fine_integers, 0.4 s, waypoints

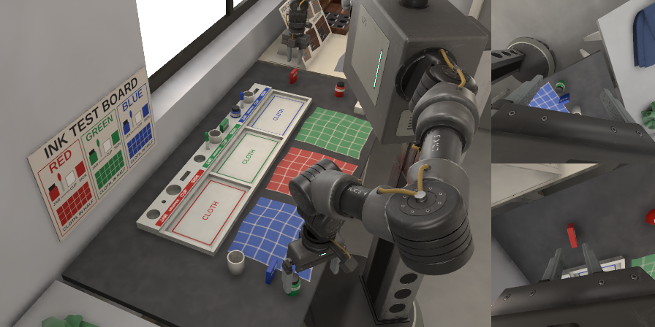R 141 -796 110, 0 0 -100, -82 57 0, 36. L 328 400 222, 0 0 -100, 94 33 0, 110. Base. Camera 535 998 1075, -8 -76 -65, -100 10 0
14050,-79647,11032,-14528,27827,53,3555,32799,40023,22194,18128,25620,-20,11000,0,0,0

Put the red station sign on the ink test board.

13790,-80414,9421,-14530,27856,-12,3555,32800,40053,22174,18129,25623,-19,11000,2,-11,1
